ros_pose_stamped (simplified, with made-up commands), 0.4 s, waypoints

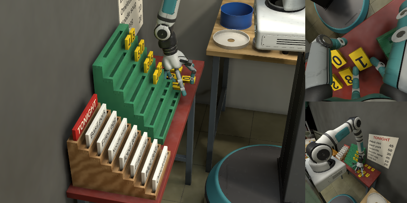R 436 -1 25, -29 2 -96, 96 -6 -29, 75, tips 0 -45 147, 111 -36 131, 27 36 146, -28 37 146, -111 -36 131. Base. Camera 287 1773 1191, 12 -81 -58, -99 -14 -1
pose: {position: {x: 0.4361, y: -0.0007, z: 0.0250}, orientation: {x: -0.721, y: -0.677, z: 0.100, w: 0.107}}
gripper: {position: 0.0751}
thumb: {thumb_x: 0.0000, thumb_y: -0.0453, thumb_z: 0.1467}
index: {index_x: 0.1105, index_y: -0.0359, index_z: 0.1311}
middle: {middle_x: 0.0273, middle_y: 0.0362, middle_z: 0.1462}
ring: {ring_x: -0.0280, ring_y: 0.0366, ring_z: 0.1461}
little: {little_x: -0.1107, little_y: -0.0359, little_z: 0.1310}
base: {forward: 0.0000, left: 0.0000, turn_left: 0.000}

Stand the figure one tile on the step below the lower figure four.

pose: {position: {x: 0.4341, y: -0.0009, z: 0.0290}, orientation: {x: -0.722, y: -0.677, z: 0.099, w: 0.107}}
gripper: {position: 0.0731}
thumb: {thumb_x: 0.0000, thumb_y: -0.0440, thumb_z: 0.1457}
index: {index_x: 0.1099, index_y: -0.0353, index_z: 0.1320}
middle: {middle_x: 0.0267, middle_y: 0.0364, middle_z: 0.1466}
ring: {ring_x: -0.0259, ring_y: 0.0364, ring_z: 0.1461}
little: {little_x: -0.1101, little_y: -0.0356, little_z: 0.1316}
base: {forward: 0.0001, left: 0.0007, turn_left: 0.000}
